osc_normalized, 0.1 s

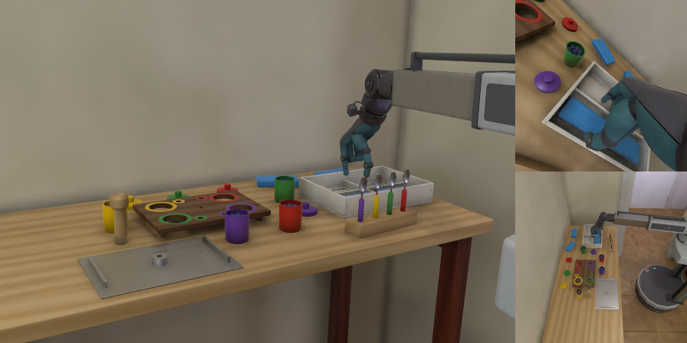R 847 21 97, -22 -4 -97, 96 18 -23, 40, tips 15 7 122, 15 88 122, 6 36 85, -8 31 77, -18 32 68. Base. Camera -388 681 464, 92 -30 -26, -31 -95 2

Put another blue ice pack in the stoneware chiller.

[0.000, 0.000, 0.000, 0.000, 0.000, 0.000, 0.08, 0.000, 0.000, 0.000, 0.000, 0.000, 0.000, 0.000, 0.000, 0.000, 0.000, 0.000, 0.000, -0.001, -0.003, 0.007, 0.000, 0.000, 0.000]
